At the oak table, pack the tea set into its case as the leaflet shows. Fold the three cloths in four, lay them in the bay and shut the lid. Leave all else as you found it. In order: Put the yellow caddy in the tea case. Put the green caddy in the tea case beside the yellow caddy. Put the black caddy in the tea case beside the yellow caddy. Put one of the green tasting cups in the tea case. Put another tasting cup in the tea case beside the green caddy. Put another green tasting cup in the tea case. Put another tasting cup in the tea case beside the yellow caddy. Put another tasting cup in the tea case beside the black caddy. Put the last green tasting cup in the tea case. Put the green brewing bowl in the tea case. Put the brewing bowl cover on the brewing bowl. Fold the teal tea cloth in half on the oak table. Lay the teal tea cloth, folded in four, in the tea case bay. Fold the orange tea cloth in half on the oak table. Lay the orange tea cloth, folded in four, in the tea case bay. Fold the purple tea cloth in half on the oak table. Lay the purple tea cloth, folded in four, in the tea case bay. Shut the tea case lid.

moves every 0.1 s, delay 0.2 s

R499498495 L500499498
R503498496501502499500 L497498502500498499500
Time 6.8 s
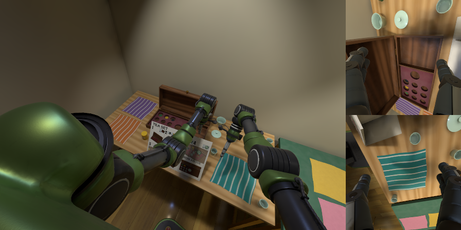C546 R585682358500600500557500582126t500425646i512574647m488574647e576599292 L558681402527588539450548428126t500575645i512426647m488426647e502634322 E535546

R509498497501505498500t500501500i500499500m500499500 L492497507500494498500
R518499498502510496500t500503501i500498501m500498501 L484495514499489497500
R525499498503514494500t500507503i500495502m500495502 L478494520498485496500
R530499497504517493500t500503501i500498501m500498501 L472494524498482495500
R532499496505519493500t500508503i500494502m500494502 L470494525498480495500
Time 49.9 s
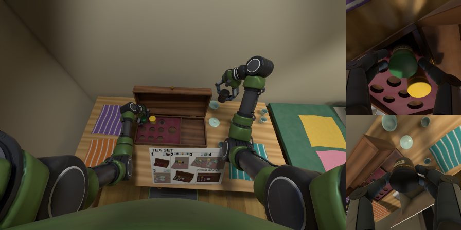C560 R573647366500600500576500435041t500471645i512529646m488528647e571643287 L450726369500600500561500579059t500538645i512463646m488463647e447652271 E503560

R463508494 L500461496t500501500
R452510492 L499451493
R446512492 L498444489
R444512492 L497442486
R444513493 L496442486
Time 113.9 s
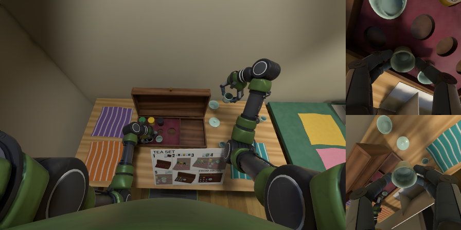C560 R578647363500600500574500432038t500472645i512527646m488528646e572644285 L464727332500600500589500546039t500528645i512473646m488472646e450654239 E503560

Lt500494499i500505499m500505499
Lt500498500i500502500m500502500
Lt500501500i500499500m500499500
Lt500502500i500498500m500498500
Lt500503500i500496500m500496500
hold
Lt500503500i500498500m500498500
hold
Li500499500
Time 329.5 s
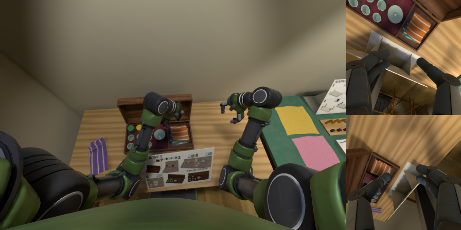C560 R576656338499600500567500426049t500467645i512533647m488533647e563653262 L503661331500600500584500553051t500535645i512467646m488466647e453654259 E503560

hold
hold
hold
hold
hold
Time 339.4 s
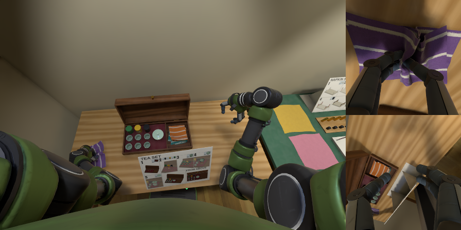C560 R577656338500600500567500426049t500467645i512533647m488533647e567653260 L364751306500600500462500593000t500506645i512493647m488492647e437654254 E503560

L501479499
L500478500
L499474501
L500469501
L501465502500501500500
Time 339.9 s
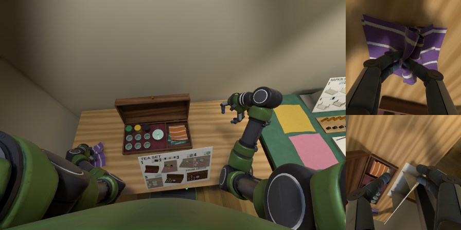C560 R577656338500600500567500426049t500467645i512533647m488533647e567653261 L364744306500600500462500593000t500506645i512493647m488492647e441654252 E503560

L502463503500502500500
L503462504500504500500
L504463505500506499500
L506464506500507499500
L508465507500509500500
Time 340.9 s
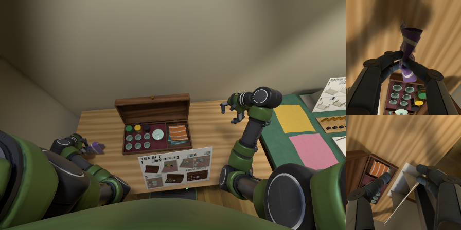C560 R577656338500600500567500426049t500467645i512533647m488533647e567653260 L369714312500600500479500598000t500506644i512493647m488492647e446655249 E503560

L525480514500520499500
L525481515500521499500
L524481514500520500500
L521483513500518500500
L517486510500514499500
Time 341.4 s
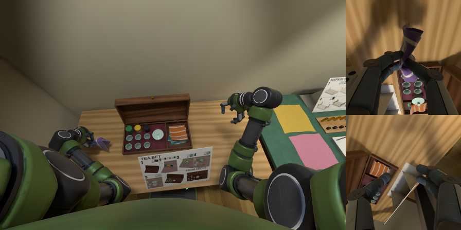C560 R577656338500600500567500426049t500467645i512533647m488533647e567653260 L379705319500600500510500599000t500506644i512492647m488492647e447655250 E503560

L512489507500511499500
L508492505501507499500
L505496502501504500500
hold
L501499499
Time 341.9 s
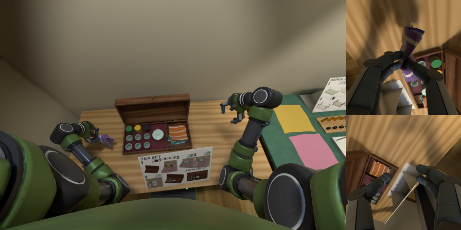C560 R577656338500600500567500426049t500467645i512533647m488533647e567653260 L386699323500600500531500595000t500506644i512492647m488492647e446655251 E503560

hold
L500499499
hold
hold
hold
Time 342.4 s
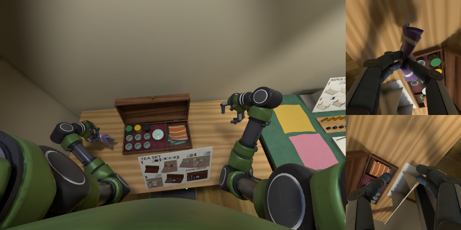C560 R577656338500600500567500426049t500467645i512533647m488533647e567653260 L387699324500600500532500595000t500506644i512492647m488492647e446655251 E503560

hold
hold
hold
hold
hold
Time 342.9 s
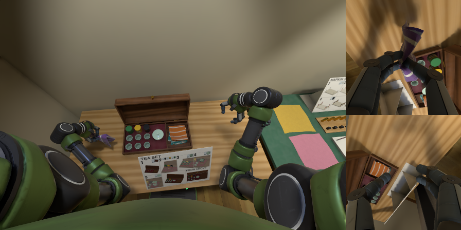C560 R577656338500600500567500426049t500467645i512533647m488533647e567653260 L387699324500600500532500595000t500506644i512492647m488492647e446655251 E503560

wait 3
L508497502500504500500
L517494505500508500500
L530491509500514500500
L539489512500517500500
L545487514500520500500
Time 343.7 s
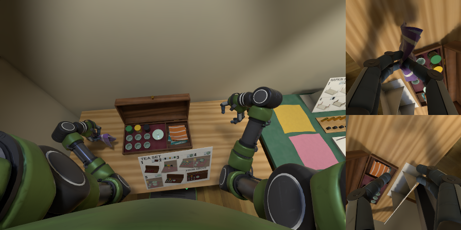C560 R577656338500600500567500426049t500467645i512533647m488533647e567653260 L391698325500600500538500593000t500506644i512492647m488492647e446655250 E503560

L546487514500521499500
L546487514500521499500
L546487514500521499500
L547487515500521499500
L548488514501520499500
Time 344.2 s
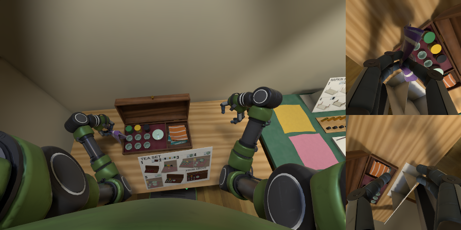C560 R577656338500600500567500426049t500467645i512533647m488533647e567653260 L410692332500600500564500577000t500506644i512492647m488492647e448655250 E503560

L550492513501518498500
L553496511501515497500
L554499510501513496500
L555500510502513495500
L554501509502513495500
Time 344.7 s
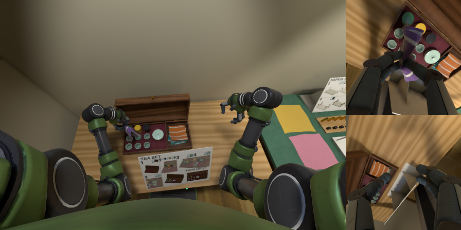C560 R577656338500600500567500426049t500467645i512533647m488533647e567653260 L432689338501600500582499557000t500506644i512492647m488492647e448655251 E503560

L554501509502512495500
L554500510501512495500
L555500510501512495500
L555500510502512495500
L555501509502512495500
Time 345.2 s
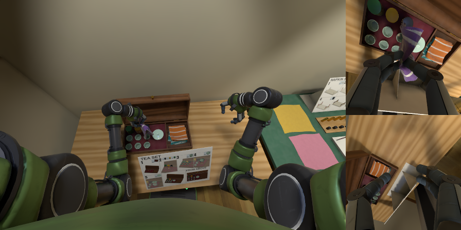C560 R577656338500600500567500426049t500467645i512533647m488533647e567653260 L456689343508600501591492540000t500506644i512492647m488492647e449655252 E503560

L554502508502511496500
L554502508502510496500
L554503508502508496500
L555504507501507496500
L555505507501506496500
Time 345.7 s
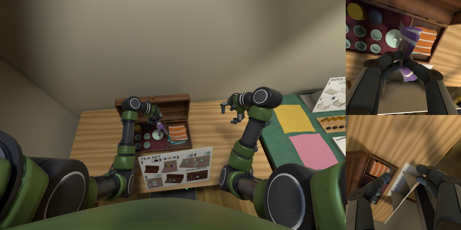C560 R577656338500600500567500426049t500467645i512533647m488533647e567653260 L481690348514599502596486524000t500506644i512492647m488492647e450654257 E503560

L555505506502506497500
L554505506502506497500
L554506506502505497500
L552511506501504496500
L550518505501503496500
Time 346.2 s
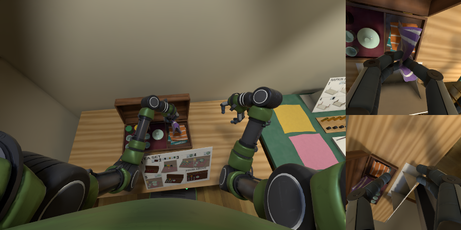C560 R577656338500600500567500426049t500467645i512533647m488533647e566653260 L505693351518598502597482514000t500506644i512492647m488492647e454653264 E503560

L547525504501502495500
L542530503501501495500
L531532502501500494500
L520531501501500494500
L510525500501499494500
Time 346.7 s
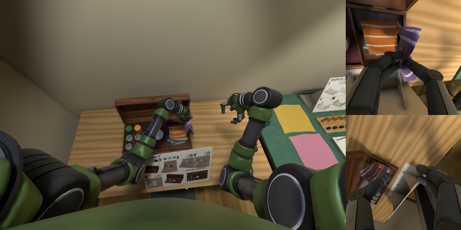C560 R577656338500600500567500426049t500467645i512533647m488533647e566653260 L527703354524597502597476510000t500506644i512492647m488492647e460651271 E503560

L504518500501500495500
L499513499501500496500
L494510499501500497500
L489512498501500498500
L485514497501500498500
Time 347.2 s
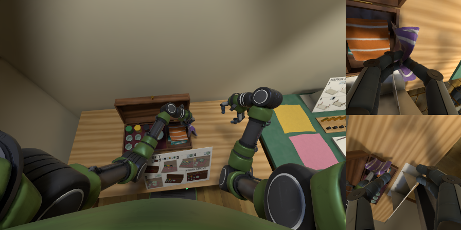C560 R577656338500600500567500426049t500467645i512533647m488533647e566653260 L531712354531595503594469510000t500506644i512492647m488492647e462650273 E503560

L483516497
L481516497
L480515497
L480514497500500501500
L480513497500500502500
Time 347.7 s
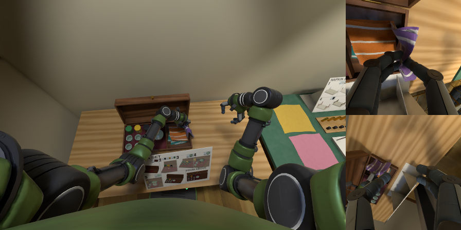C560 R577656338500600500567500426049t500467645i512533647m488533647e566653260 L524719354533594504594467510000t500506644i512492647m488492647e459651271 E503560

L480513497500500503500
L480513497500500504500
L481514497499500504500
L482515497499500504500
L482516497499500504500
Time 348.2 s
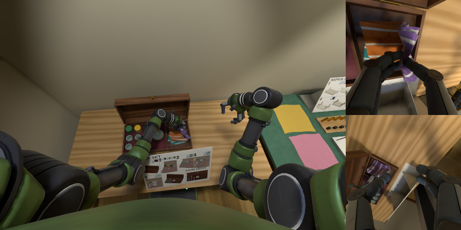C560 R577656338500600500567500426049t500467645i512533647m488533647e566653260 L516725353529595504595470510000t500506644i512492647m488492647e457652270 E503560

L483516497500500505500
L483516497500500505500
L483516497500500505500
L483516498500500504500
L485515498500500504500
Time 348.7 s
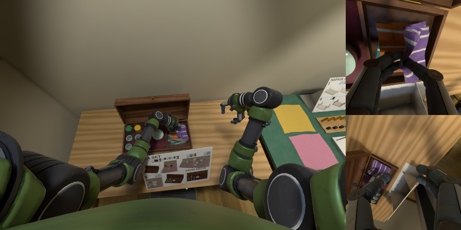C560 R577656338500600500567500426049t500467645i512533647m488533647e566653260 L508733352523597502597477511000t500506644i512492647m488492647e456652270 E503560

L488512498500500503500
L492508498500500503500
L494505499
hold
hold
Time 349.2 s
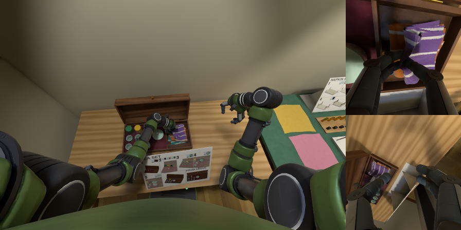C560 R577656338500600500567500426049t500467645i512533647m488533647e566653260 L502739351518598502598482511000t500506644i512492647m488492647e456651271 E503560

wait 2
Lt500476486
Lt500483491i500515493m500515493
L499497499t500500498i500500498m500501498
L498495499t500505501i500497500m500498500
L497493499t500516501i500487500m500488500
L495492498t500510502i500493501m500494501
L494490498t500513500i500489500m500489500
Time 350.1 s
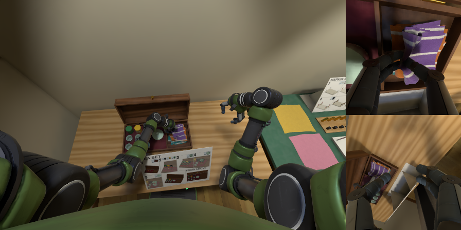C560 R577656338500600500567500426049t500467645i512533647m488533647e566653260 L502738351517598502598482511000t500508644i512492646m488491646e456651271 E503560

L493489498t500506500i500494500m500494500
L492486498t500504500
L491484498i500498500m500498500
L491480498
L492476498t500502500i500498500m500498500
